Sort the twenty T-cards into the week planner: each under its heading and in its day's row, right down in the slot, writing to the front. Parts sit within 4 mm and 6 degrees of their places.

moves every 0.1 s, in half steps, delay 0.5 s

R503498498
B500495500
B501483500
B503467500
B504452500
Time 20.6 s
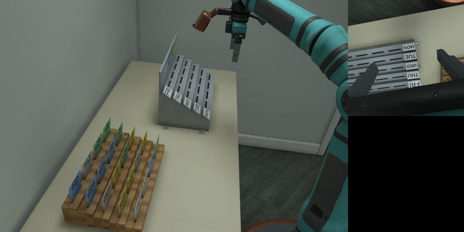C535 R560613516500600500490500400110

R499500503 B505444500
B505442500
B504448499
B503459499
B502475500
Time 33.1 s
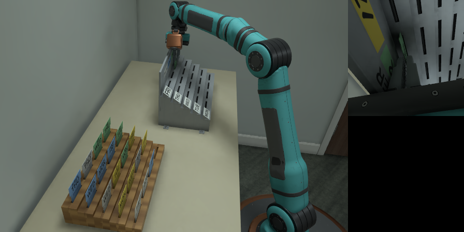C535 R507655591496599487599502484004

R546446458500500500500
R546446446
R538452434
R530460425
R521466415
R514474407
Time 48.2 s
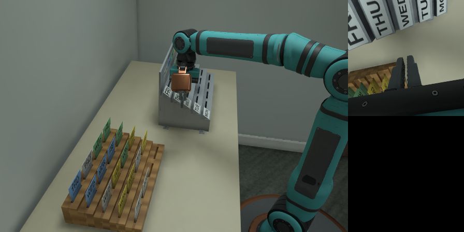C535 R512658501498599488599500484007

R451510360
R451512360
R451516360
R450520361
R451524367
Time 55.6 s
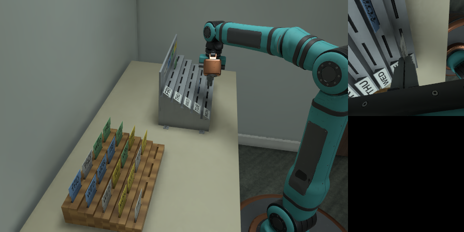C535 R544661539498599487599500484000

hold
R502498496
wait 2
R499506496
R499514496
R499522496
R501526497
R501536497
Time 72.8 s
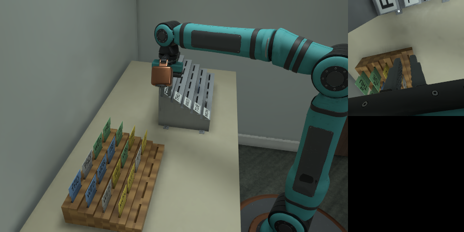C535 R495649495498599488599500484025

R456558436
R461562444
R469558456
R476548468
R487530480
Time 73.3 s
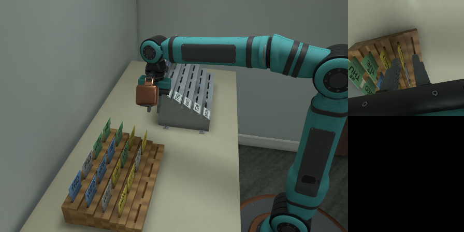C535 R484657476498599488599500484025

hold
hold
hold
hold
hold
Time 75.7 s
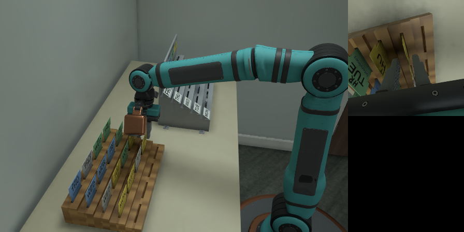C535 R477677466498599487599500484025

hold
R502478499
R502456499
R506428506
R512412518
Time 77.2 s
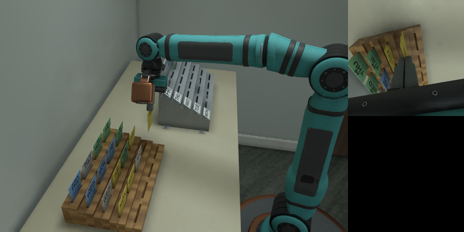C535 R483651478497599487599501484000

R540454634
R536466639
R535474642
R534482643
R532486644
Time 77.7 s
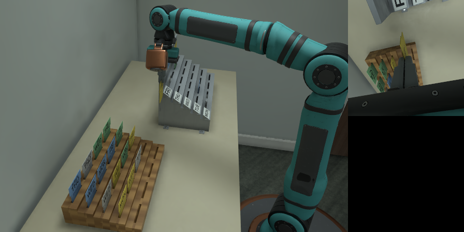C535 R493635502497599486599501484000

R532490644503500501500
R532494644
R532496644
R534498643
R535502642
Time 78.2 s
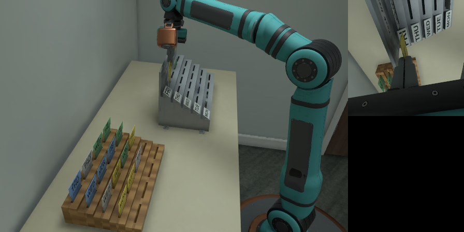C535 R500628530497599486599501484000

R537504641
R537508641
R537514641
R534520640501500502500
R529528636
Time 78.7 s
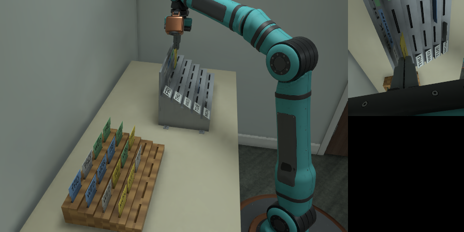C535 R506626560497599487599501484000

R523534631
R508540614
R492542594
R476542561
R465538535
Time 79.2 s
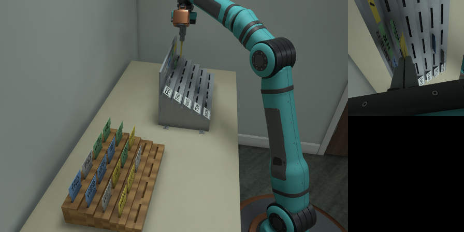C535 R513628587497599487599501484000

R470526512
hold
hold
hold
hold
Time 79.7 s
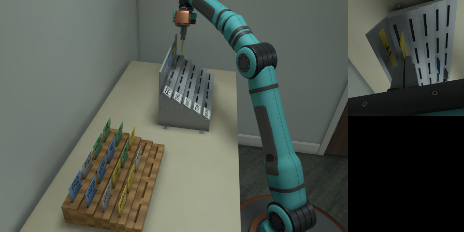C535 R514637613496599487599502484000

hold
hold
R502496496
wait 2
R504506495
R504514495
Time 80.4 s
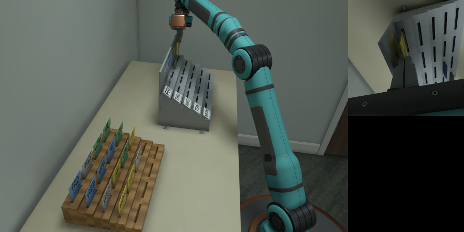C535 R511641615496599487599502484000

R504522495
R502522496
R502530496
R502538496
R502544499
R502544499
R502534499
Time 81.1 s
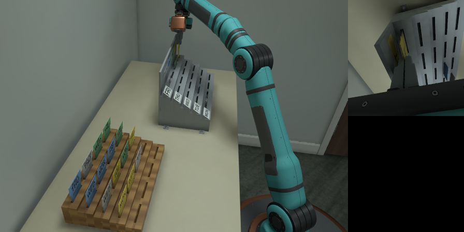C535 R511644614496599487599502484000

R501524497
R501512497
hold
hold
hold
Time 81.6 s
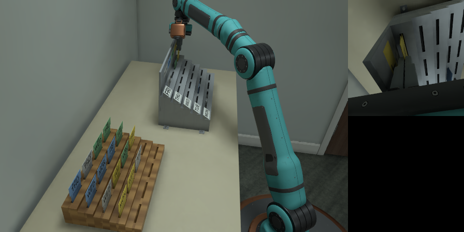C535 R511652614496599487599502484000

R503496498500500500510
R503496498500500500507
hold
hold
hold
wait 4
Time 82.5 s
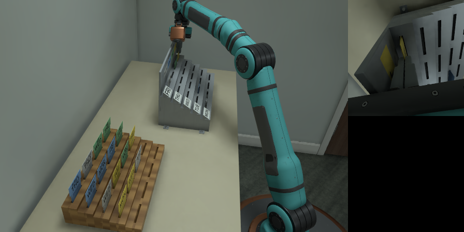C535 R511655614496599487599502484000

R514480488
R526464478
R537452462
R537452447
R527462432
R515468421
R503474410
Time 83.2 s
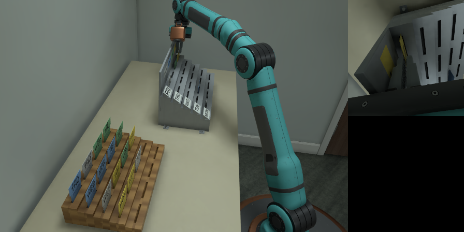C535 R511655614496599487599502484005

R495476401
R487480392
R481484386
R478490383
R476494379
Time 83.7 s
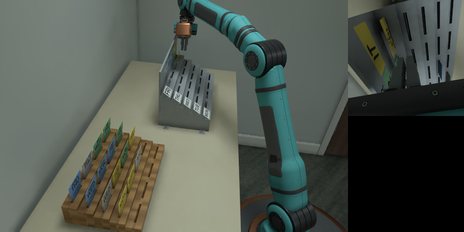C535 R517647604496599487599502484005

R475498378
R474500376
R477504377
R478504378499500498500
R479506380
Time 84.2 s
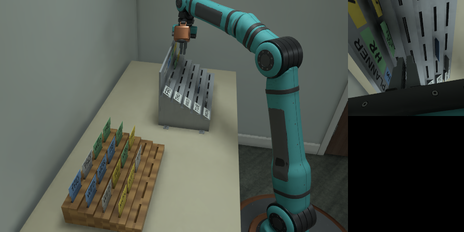C535 R514644582496599488599502484005

R480508382
R480508382
R482508381
R483508382
R482510385
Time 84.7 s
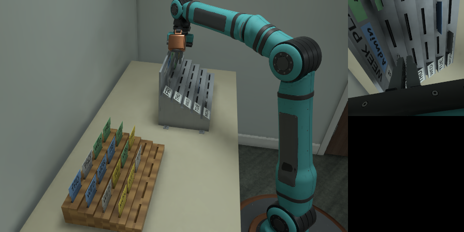C535 R508645557497599488599501484005

R482512385
R479512384
R478512386
R473512386
R471514385
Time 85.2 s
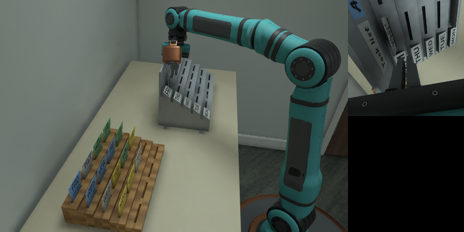C535 R504647533498599488599500484005

R468516385
R465516384
R464518383
R459520383
R457522383500500500520
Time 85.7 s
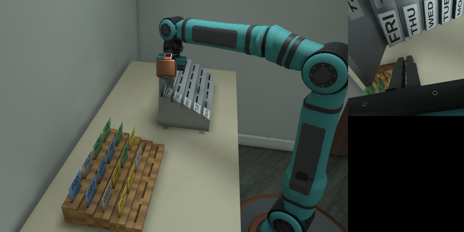C535 R499650510498599488599500484005

R455522384
R455524384
R454526386
R457528390
R457532397
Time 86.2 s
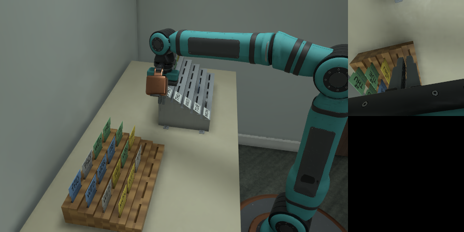C535 R492653489498599488599500484005

R460534402
R465536413
R467536424
R475536440
R480532455
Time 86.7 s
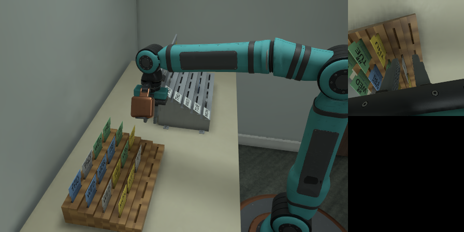C535 R482660463498599488599500484025

R491522475
R497510488
hold
hold
hold
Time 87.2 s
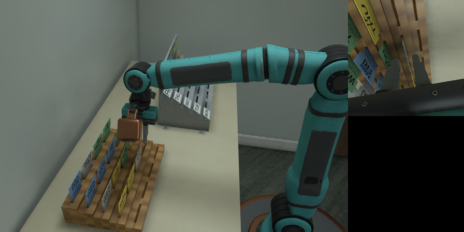C535 R474667446498599488599500484025

hold
hold
R501498502
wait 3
R503520501
R502540499
R502552499
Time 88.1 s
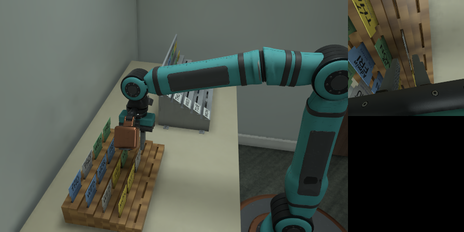C535 R473670442498599487599500484025

R502546499
R504528499
hold
R502502499
R502500499500500500490
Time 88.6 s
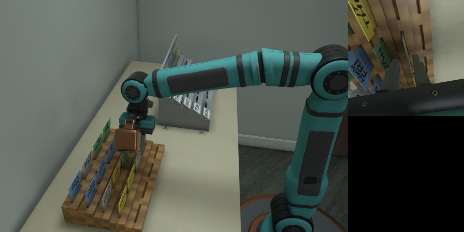C535 R473673443498599487599500484025

hold
hold
hold
R502496499500500500486
hold
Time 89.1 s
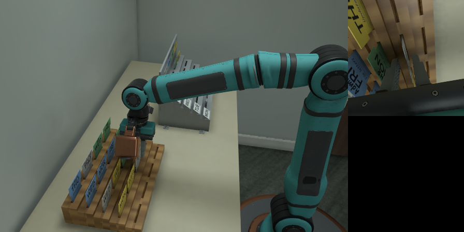C535 R473679443498599487599500484025

hold
R501498502
hold
hold
R502498499
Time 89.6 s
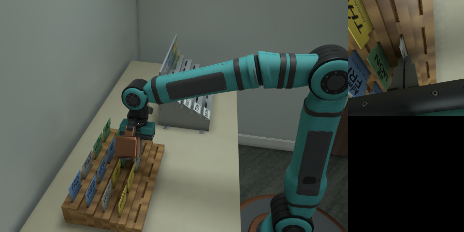C535 R473679443498599487599500484000

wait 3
R502478499
R503456501
R506434506
R513424516
R529420534
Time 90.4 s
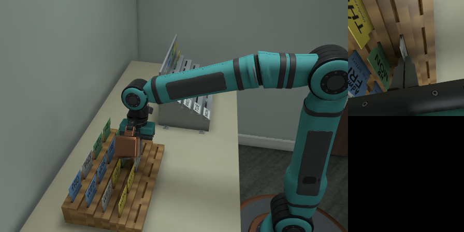C535 R473679443498599487599500484000

R544420553
R560424573
R570428588
R577432600
R581438605
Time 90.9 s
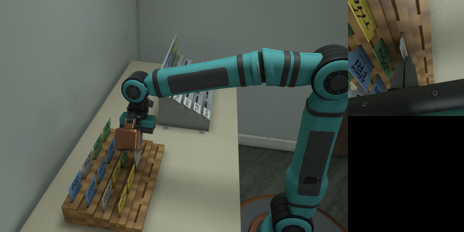C535 R474671443498599487599500484000

R584446610
R586454613
R585460616
R585464619
R583470620
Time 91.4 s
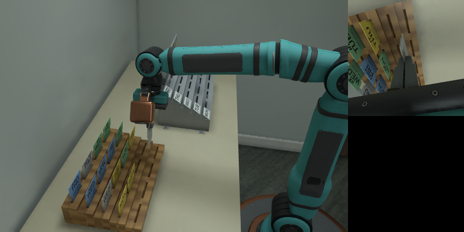C535 R483657456498599487599500484000

R583476623
R581482624
R579488625
R577494629
R575498630
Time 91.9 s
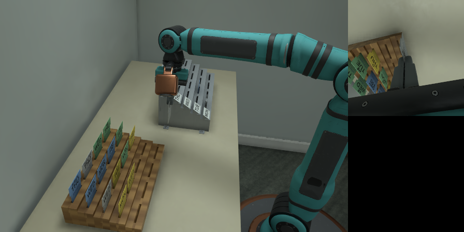C535 R502647481497599487599501484000

R572508632
R568514630
R560526621
R549536609
R534548585
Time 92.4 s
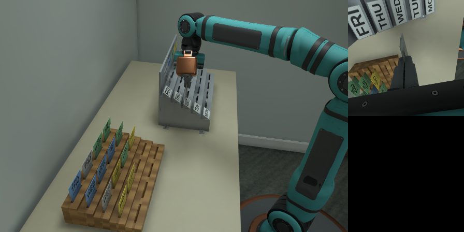C535 R518643507497599487599501484000

R519558562
R505564533
R495562510
R493544497500500500500
hold
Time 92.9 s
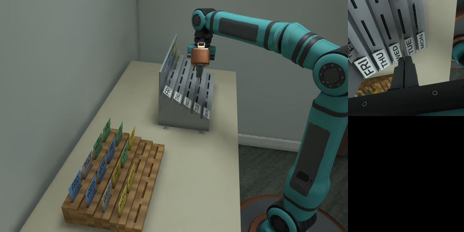C535 R531646532497599487599500484000

hold
hold
hold
hold
hold
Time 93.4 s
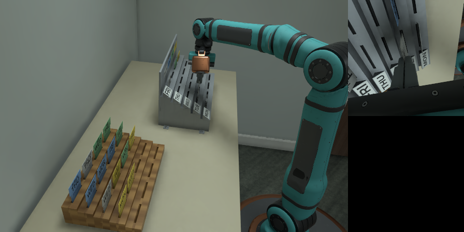C535 R532659540498599487599500484000

R502498496
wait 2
R499506498
R498514497
R498520497
R501524497
R502534499
R502546499
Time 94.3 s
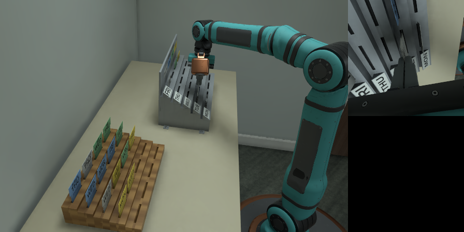C535 R532660540498599487599500484000

R502554499
R501554497
R501544497
R502532496
R503516498
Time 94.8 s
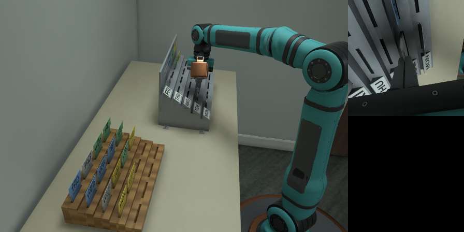C535 R532663540498599487599500484000

R503506498
hold
hold
R502498499500500500510
R502498499500500500508
